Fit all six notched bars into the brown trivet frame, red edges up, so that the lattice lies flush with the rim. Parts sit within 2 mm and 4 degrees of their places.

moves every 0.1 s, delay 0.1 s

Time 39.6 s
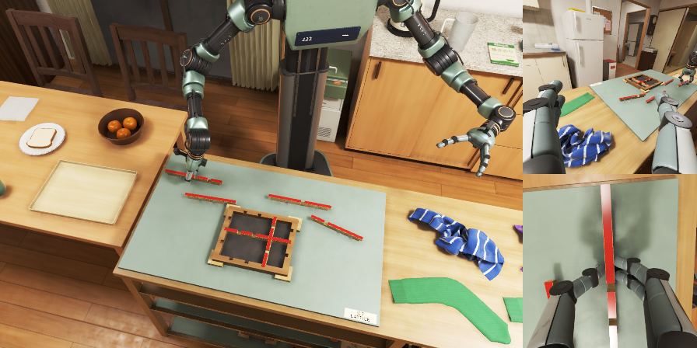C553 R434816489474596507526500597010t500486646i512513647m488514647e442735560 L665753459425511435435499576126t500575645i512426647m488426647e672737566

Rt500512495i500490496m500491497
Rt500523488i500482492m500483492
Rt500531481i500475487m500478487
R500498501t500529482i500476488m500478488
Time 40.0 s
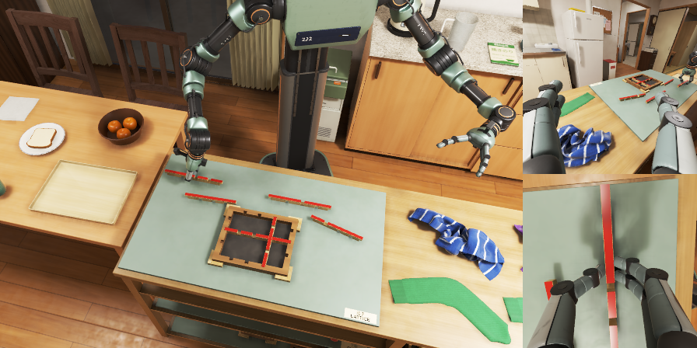C553 R434816489474596507526500597007t500488645i512512647m488512647e442735560 L665753459425511435435499576126t500575645i512426647m488426647e672737566

R500488501
R500476501500501500500t500523487i500480490m500481491
R501465500500502500500t500520490i500482492m500484493
R504460497500506500500
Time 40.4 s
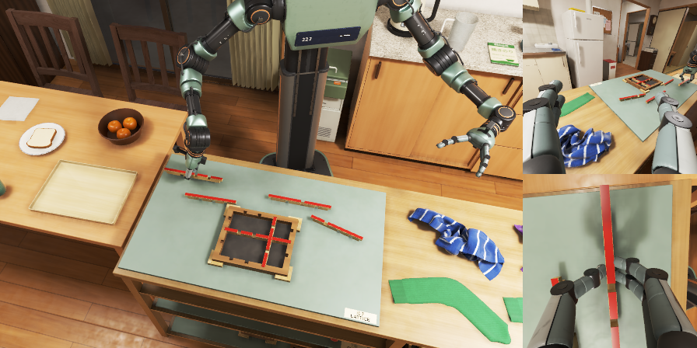C553 R434811489474596507526500596006t500489645i512512647m488512646e439732560 L665753458424511435435499576126t500575645i512426647m488426647e672737566

R514470489500518500500t500522489i500481491m500483492
R524483480500531499500t500521489i500482492
R529493476500538499500t500523488i500480491m500481491
R530497476501538500500t500520489i500482492m500484492
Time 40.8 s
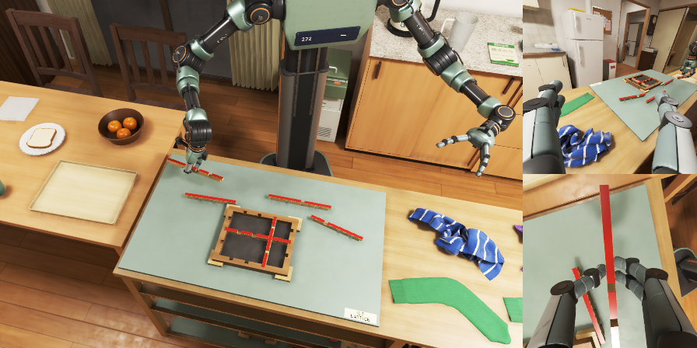C553 R439799484477596513550500586006t500489645i512512647m488512646e439731554 L665753459425511435435499576126t500575645i512426647m488426647e672737566

R530500477501538500500t500520490
R529500477500537500500
R528499478500537500500t500522489i500481492m500483492
R528499478500537500500t500524487i500479490m500480491
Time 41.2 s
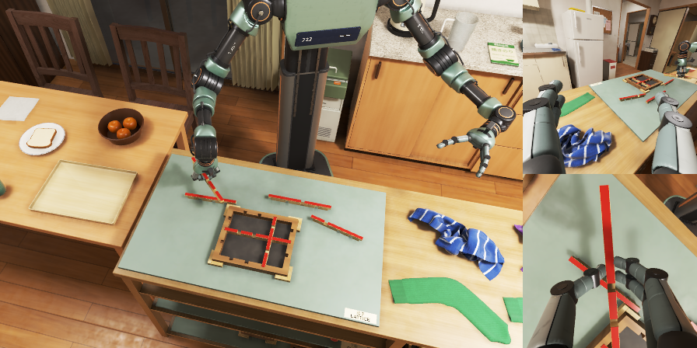C553 R453798473489596525589499545006t500489645i512512647m488512646e456742538 L665753458425511435435499576126t500575645i512426647m488426647e672737566

R528500477499537500500t500527484i500477488m500478489
R528500477499538500500t500528484i500476488m500477489
R528500478499538500500
R528500478499538500500
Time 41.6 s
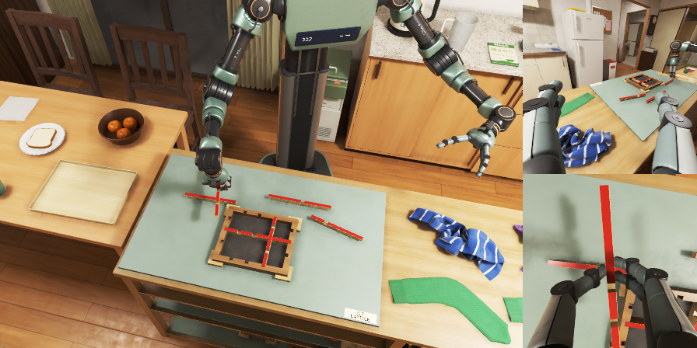C553 R466798463504596527599499490006t500489645i512511647m488512646e465743527 L665753458425511435435499576126t500575645i512426647m488426647e672737566

R528499478499539500500
R528499478499538499500
R529500478499538499500
R529500479499538500500
